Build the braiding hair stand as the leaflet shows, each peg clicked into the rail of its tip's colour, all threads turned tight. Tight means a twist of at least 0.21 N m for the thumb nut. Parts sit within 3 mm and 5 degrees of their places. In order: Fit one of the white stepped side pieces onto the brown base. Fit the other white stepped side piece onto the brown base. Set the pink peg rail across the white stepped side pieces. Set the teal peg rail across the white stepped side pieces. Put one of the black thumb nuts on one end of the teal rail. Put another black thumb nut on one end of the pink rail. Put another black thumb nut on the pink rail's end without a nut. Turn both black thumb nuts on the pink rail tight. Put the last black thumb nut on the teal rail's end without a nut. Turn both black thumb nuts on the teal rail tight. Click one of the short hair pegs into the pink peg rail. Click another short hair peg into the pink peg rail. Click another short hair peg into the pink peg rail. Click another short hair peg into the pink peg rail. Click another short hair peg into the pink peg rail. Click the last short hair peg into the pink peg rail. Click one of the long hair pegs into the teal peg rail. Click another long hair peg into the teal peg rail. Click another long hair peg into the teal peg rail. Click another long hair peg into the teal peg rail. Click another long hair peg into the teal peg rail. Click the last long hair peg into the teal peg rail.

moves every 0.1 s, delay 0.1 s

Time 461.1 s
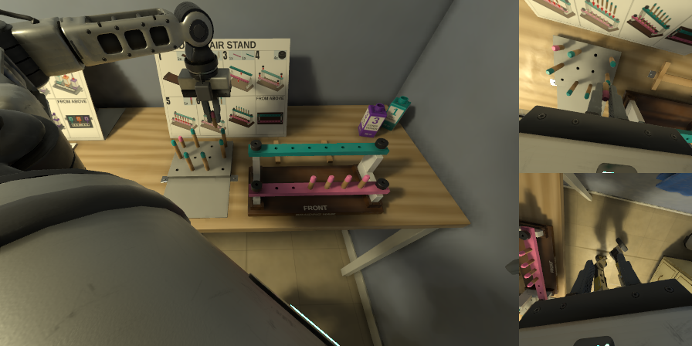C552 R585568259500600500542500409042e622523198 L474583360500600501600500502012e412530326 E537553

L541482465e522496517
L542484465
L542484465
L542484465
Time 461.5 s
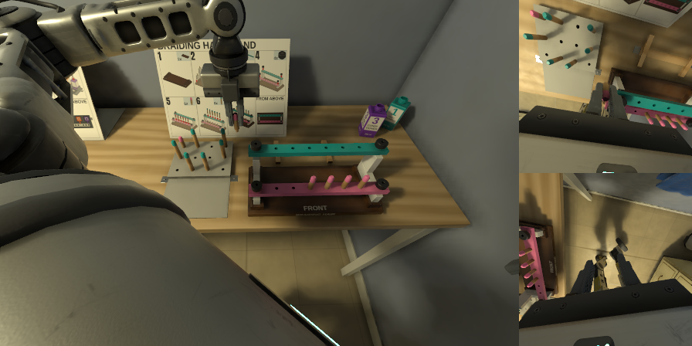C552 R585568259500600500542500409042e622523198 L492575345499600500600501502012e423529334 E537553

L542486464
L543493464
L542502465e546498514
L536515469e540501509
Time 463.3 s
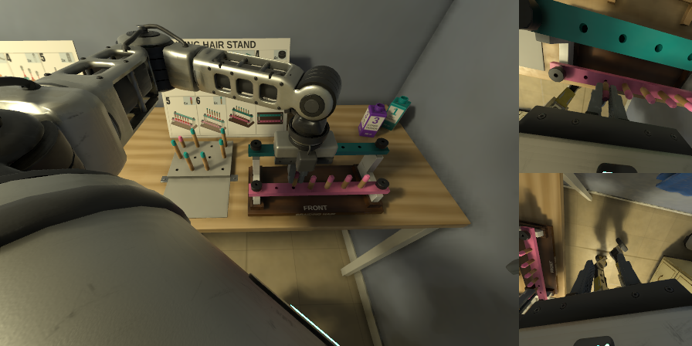C552 R585568259500600500542500409042e621523198 L522595319500600500600500502012e454539342 E537553

L500505500
L500506500
L500506500
L500506499
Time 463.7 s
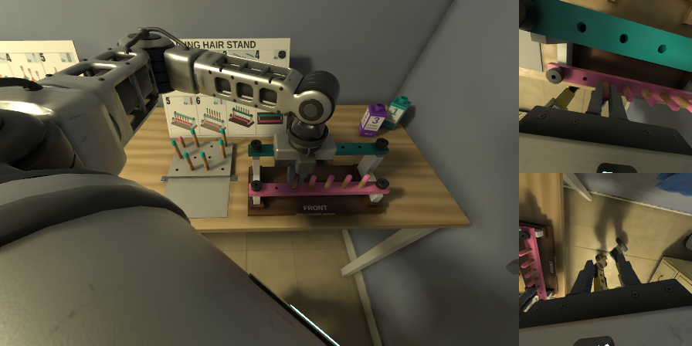C552 R585568259500600500542500409042e621523198 L522597319500600500600500502012e454540342 E537553

L500506500
L500507500
L500508500
L500509500
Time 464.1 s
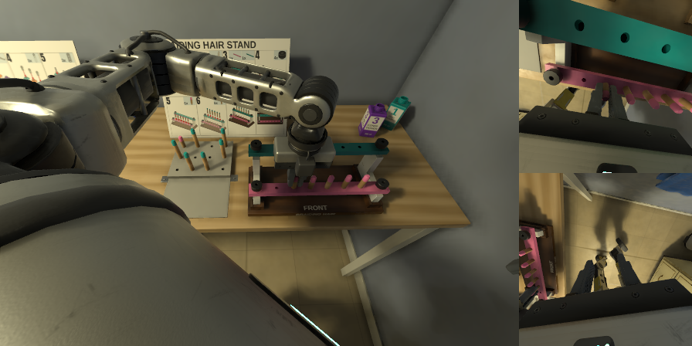C552 R585568259500600500542500409042e622523199 L523599319500600500600500502012e454541342 E537553

L500510500
L500509500
hold
L500507500
L500505500
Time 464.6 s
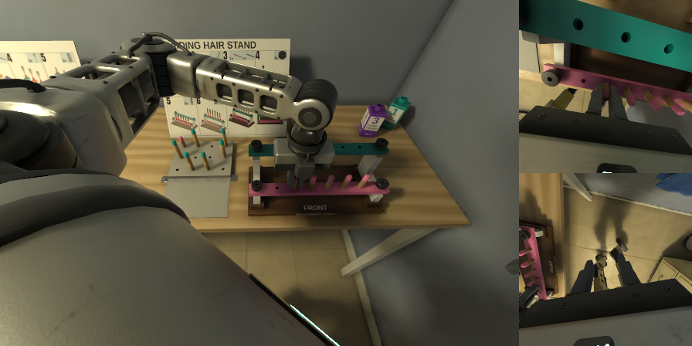C552 R585568259500600500542500409042e622523199 L523599319500600501600500501012e455541342 E537553

L500503500
L500500500
hold
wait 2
L500500500500500500515
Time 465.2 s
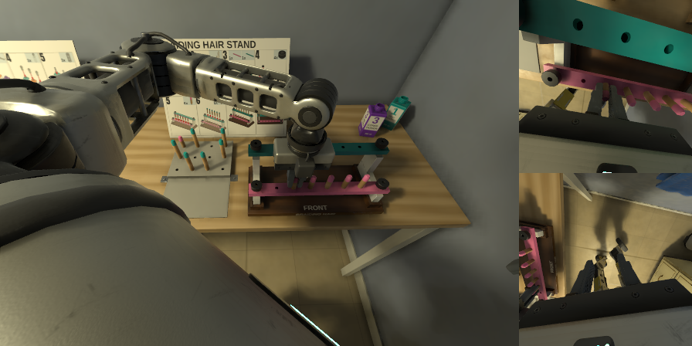C552 R585568259500600500542500409042e622523198 L522599319500600500600500502012e454541342 E537553

hold
hold
hold
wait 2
L500487500
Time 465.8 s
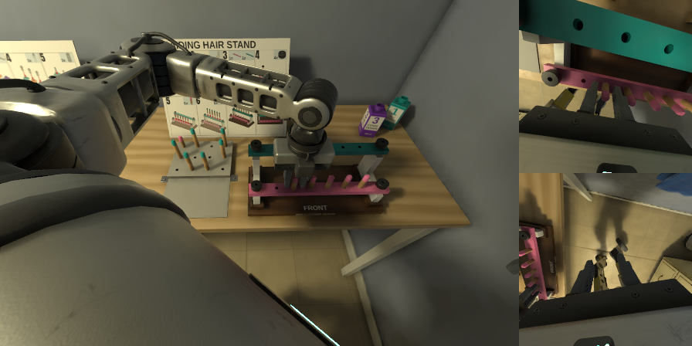C552 R585568259500600500542500409042e621523198 L522599319500600500600500501027e454541342 E537553

L499472500e500485502
L496458502e495477503
L491453506
L480457512
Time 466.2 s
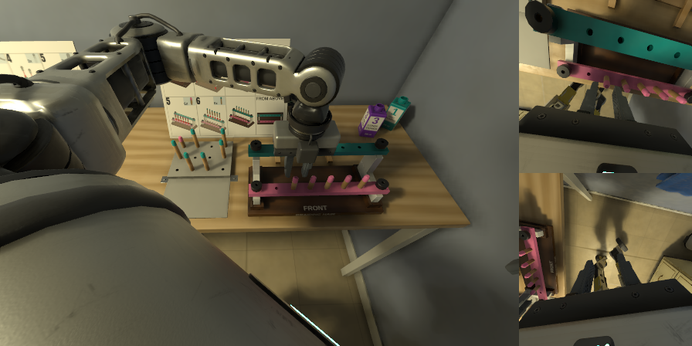C552 R585568259500600500542500409042e621523198 L521583320500600500600500502027e452533343 E537553

L470466518
L461482524
L456497527
L455508527
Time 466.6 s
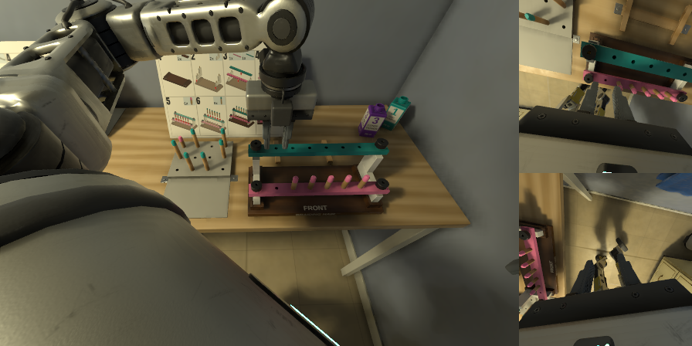C552 R585568259500600500542500409042e621523198 L505575329500600500600500502027e434529339 E537553

L455513527500500500500
L456515527
L456515527
L455515527
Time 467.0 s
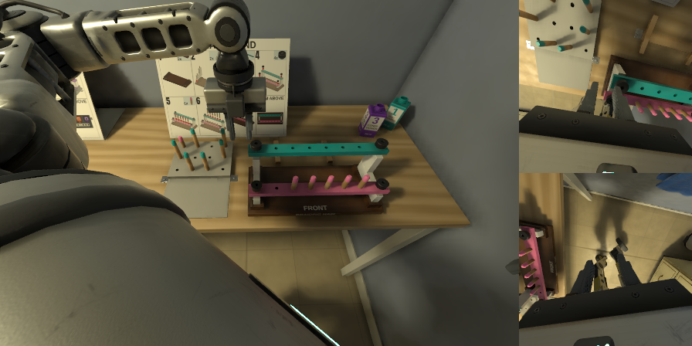C552 R585568259500600500542500409042e622523198 L486581341500600500600500501027e415530329 E537553

L455515527
L456516526
L456516526
L455515527
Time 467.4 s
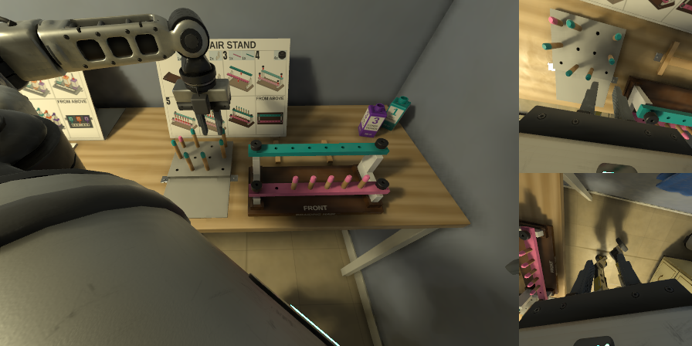C552 R585568259500600500542500409042e621523198 L466587353500600500600500502027e403528318 E537553

L455515527
L456515527
L457516526
L460520524
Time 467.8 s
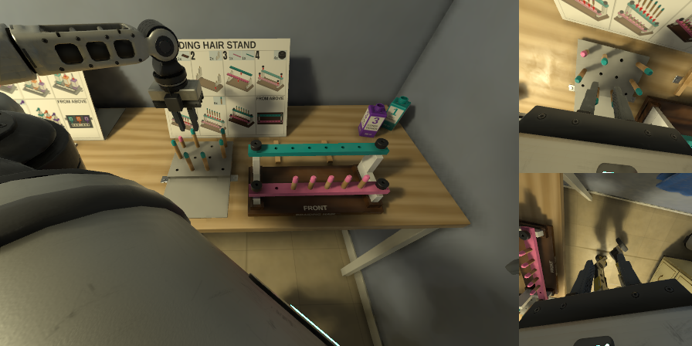C552 R585568259500600500542500409042e622523198 L447594364500600500600500502027e398527313 E537553

L466524520
L479526513
L491524506
L498514502
